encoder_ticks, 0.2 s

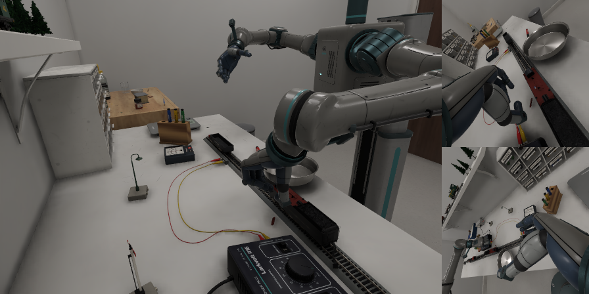R joints 115 66 72 123 123 37 -116, 455 3 282, -31 93 -20, 85 17 -50, 93, tips 15 -10 122, 21 103 119, 4 105 123, -13 105 119, -28 101 98. L joints 142 96 35 81 93 98 65, 427 496 63, 0 0 -100, -38 93 0, 15, tips 17 -24 104, 17 -72 105, 6 -36 87, -9 -31 78, -18 -32 70. Torso joints 703. Camera 523 945 364, 0 -92 -38, -100 3 -5
3359,2795,2871,3446,3443,2464,732,93,15,-10,122,21,103,119,4,105,123,-13,105,119,-28,101,98,3668,3143,2443,2967,3105,3161,2792,15,17,-24,104,17,-72,105,6,-36,87,-9,-31,78,-18,-32,70,703

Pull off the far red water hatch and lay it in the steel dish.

3359,2795,2871,3446,3443,2464,732,93,15,-10,122,21,103,119,4,105,123,-13,105,119,-28,101,98,3665,3176,2441,2987,3092,3112,2846,15,17,-24,104,17,-72,105,6,-36,87,-9,-31,79,-18,-32,71,703
